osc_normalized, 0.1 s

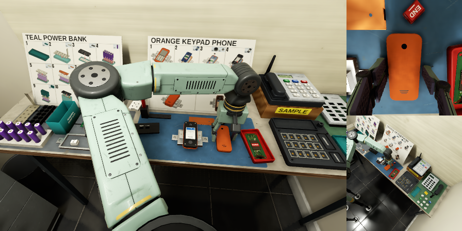R 639 -158 821, 0 0 -100, -4 -100 0, 60. Base. Head 4 45. Camera 237 5 1321, 70 5 -71, 6 -100 0

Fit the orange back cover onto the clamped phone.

[0.000, 0.000, 0.000, 0.000, 0.000, 0.000, 0.67, 0.000, 0.000, 0.000, 0.000, 0.000]
